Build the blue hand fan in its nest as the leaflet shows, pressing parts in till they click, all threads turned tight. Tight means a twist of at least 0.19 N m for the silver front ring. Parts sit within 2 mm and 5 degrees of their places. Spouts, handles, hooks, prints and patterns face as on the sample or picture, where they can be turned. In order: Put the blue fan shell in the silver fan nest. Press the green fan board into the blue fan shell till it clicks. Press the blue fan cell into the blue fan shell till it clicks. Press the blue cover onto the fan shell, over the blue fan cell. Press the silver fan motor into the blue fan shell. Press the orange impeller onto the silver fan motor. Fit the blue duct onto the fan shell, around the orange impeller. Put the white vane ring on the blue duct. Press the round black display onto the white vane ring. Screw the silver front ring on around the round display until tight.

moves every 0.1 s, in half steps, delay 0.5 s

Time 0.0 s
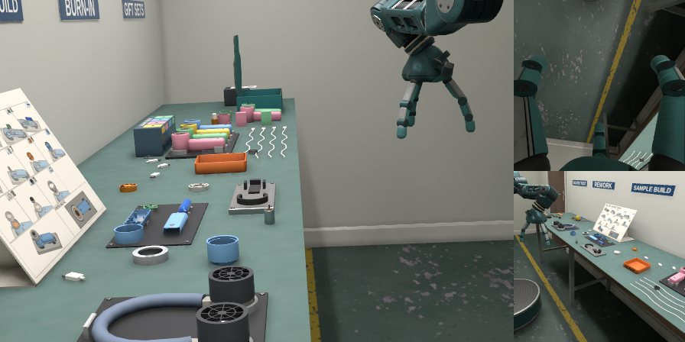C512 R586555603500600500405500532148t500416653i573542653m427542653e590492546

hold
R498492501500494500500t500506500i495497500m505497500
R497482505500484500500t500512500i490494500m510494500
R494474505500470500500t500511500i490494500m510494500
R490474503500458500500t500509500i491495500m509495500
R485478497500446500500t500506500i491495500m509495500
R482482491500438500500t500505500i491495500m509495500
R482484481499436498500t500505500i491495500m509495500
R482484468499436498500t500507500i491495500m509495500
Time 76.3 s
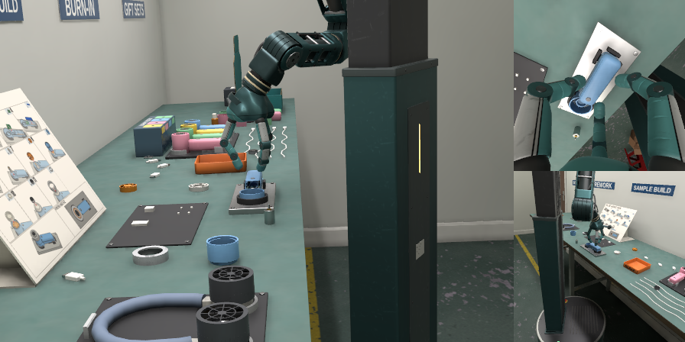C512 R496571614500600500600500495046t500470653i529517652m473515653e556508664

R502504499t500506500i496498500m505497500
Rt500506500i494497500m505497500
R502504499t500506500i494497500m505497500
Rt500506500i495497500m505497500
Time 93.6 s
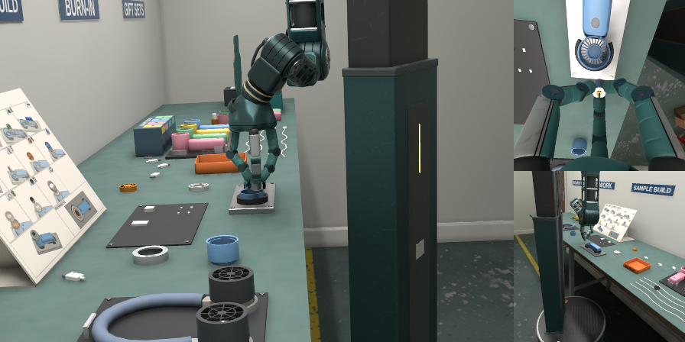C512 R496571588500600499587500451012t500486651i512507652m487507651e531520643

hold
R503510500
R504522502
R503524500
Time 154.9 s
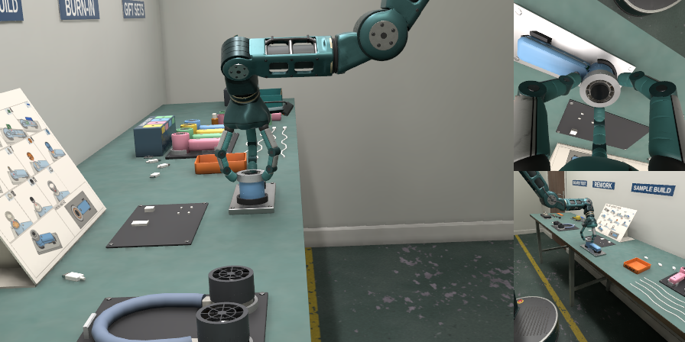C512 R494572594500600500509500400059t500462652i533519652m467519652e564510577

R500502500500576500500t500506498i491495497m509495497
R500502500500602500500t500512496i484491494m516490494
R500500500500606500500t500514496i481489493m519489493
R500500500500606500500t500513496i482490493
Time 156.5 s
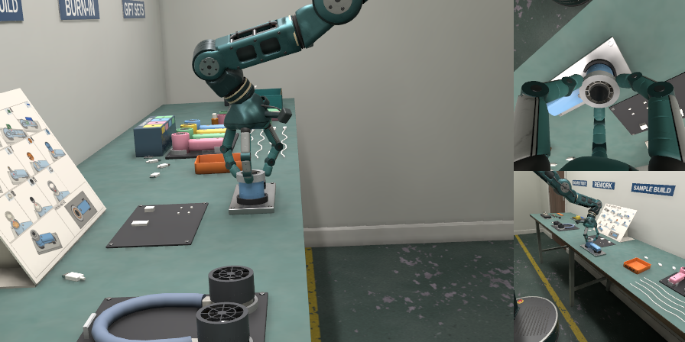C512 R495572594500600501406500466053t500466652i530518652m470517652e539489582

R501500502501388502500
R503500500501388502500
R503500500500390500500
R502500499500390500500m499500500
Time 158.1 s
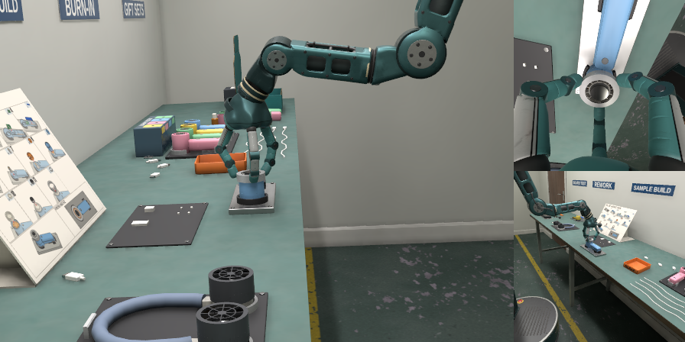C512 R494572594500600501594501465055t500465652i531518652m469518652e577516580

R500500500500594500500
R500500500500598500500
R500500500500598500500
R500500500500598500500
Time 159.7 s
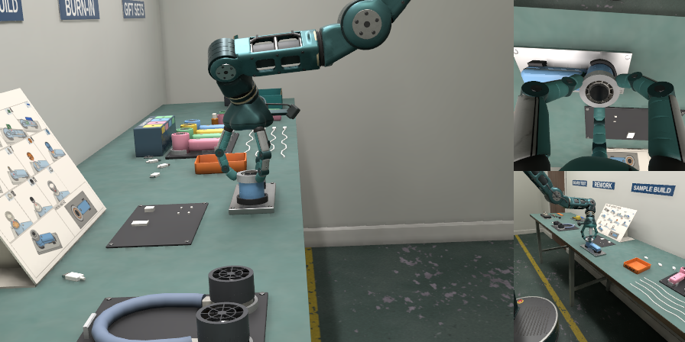C512 R495572594500600500442500419052t500466651i530517652m470517652e548499578

Ri481490493m518492494
Ri481490493m517492494
R500500500i481490493m518492494
R500500500500504500500i481490493m518492494
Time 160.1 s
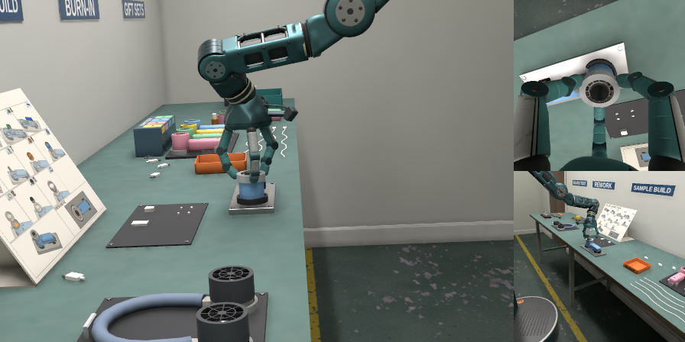C512 R494572594500600500423500436052t500466651i530517652m471517651e544495579

R500500500500518500500i481490493m518492494
R500500500500534500500i481490493m518492494
R500500500500542500500i481490493m518492493
R500500500500542500500i481490493m518492493
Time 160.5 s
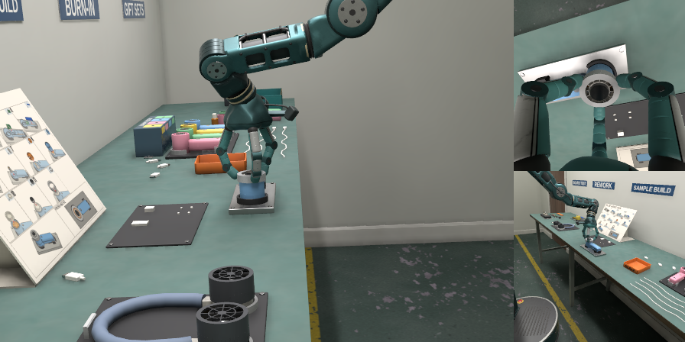C512 R494572594500600500427500431052t500466651i530517652m471517651e545496579

R503500500500528500500i481490493m517492494
R501500502500514500500t500514496i482490493m517492493
Ri483491493m518492493
Rm518492494
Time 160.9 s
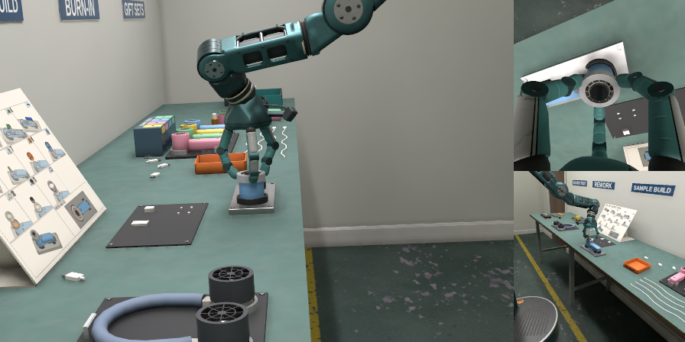C512 R494572594500600500418500443052t500465651i530517652m472516652e541492581

Rt500511497i487493495m514494495
Rt500504499i495497499m505498499
Rt500499500i501500500m499500500
R501500502t500499500m499501500
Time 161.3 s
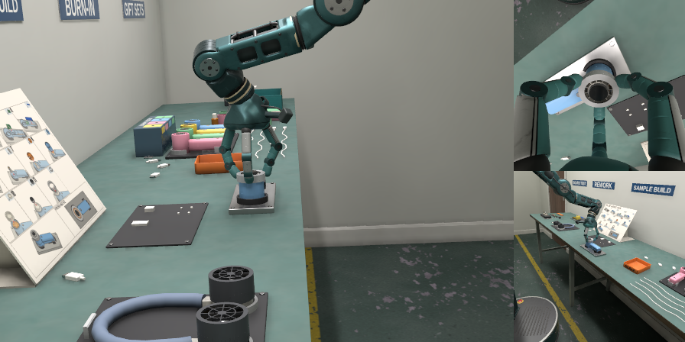C512 R494572594500600500410500456052t500465652i529517651m471517652e539490582

Rt500498500i501501500m499501500
Rt500498500i501501500m498501500
Rt500496500i503502500m497502500
Rt500498500
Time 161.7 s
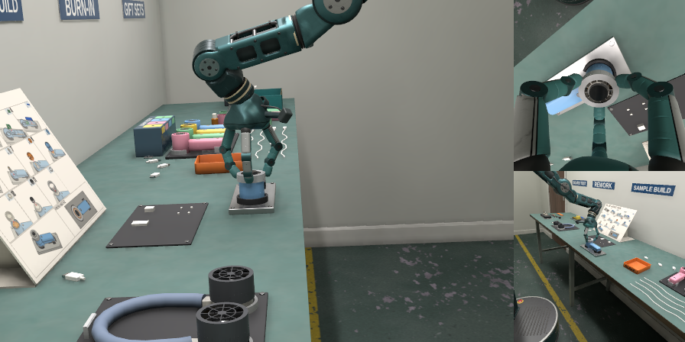C512 R494572594500600500410500457054t500463652i530517652m470517652e539490582

hold
Rt500499500i502501500m498501500
R500496500t500497500i503502500m496502500
R500482500t500492500i508505500m492505500
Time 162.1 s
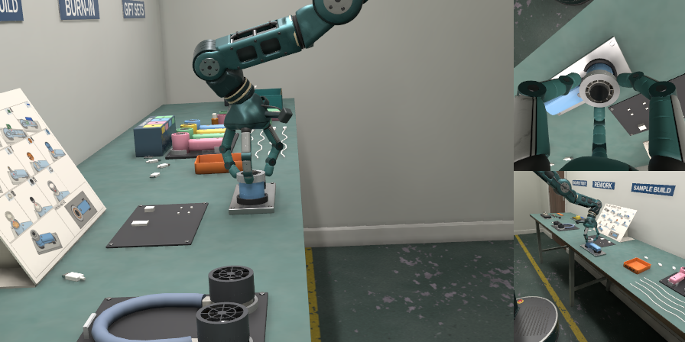C512 R494572594500600500410500457059t500461652i532519652m468518652e539490582

R499476498t500488500i511506500m489507500
R499484498
R500496500
hold
hold
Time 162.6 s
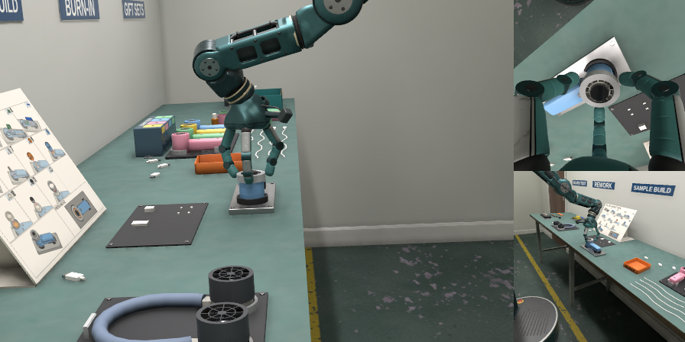C512 R494572594500600500410500457066t500458652i536521652m464521652e540491582

R500498500
R500488500t500500501e500490500
R500474500e498472501
R500458500e500460500
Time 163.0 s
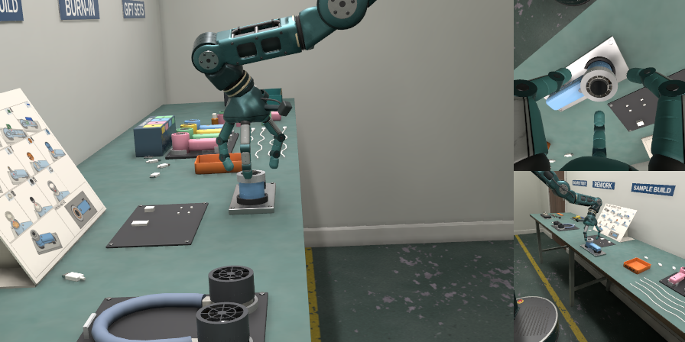C512 R494569594500600500410500457088t500447652i545526652m455526652e541492582

R500450500e501458502
R503448500e497452503
R503452500e498452501
R500462500e498452501
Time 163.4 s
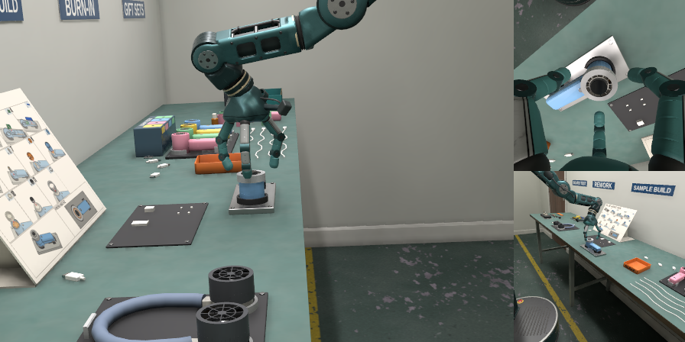C512 R494568594500600500410500457089t500447652i546526652m454526652e541491582

R502482499e498470501
hold
R500500500
hold
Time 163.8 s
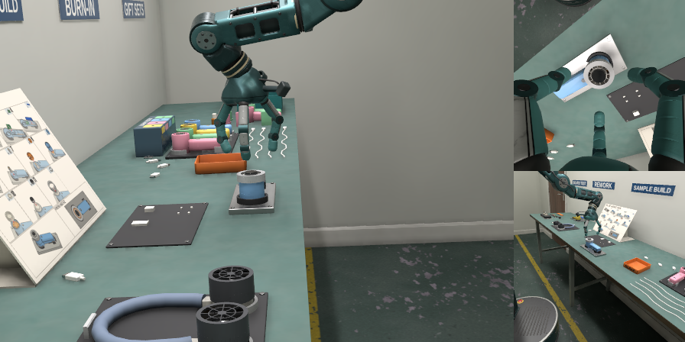C512 R494557594500600500410500457089t500447653i546526652m454526652e541480582

hold
hold
hold
hold
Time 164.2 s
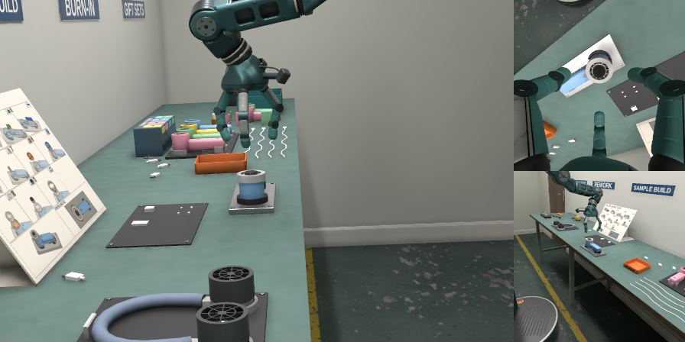C512 R494554594500600500410500457089t500447653i546526652m454526652e541476582

hold
hold
hold
hold
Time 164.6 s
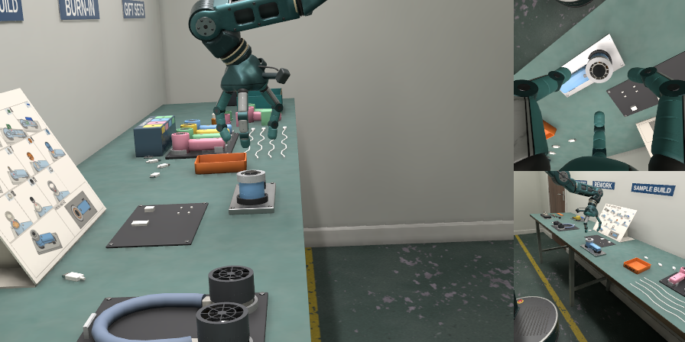C512 R494553594500600500410500457089t500447653i546526652m454526652e541476582

hold
hold
hold
hold
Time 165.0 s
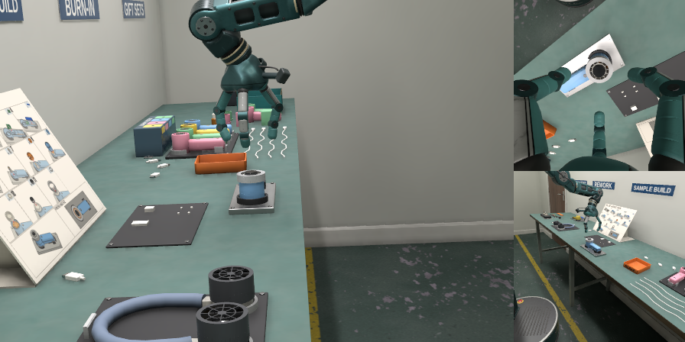C512 R494553594500600500410500457089t500447653i546526652m454526652e541476582

done
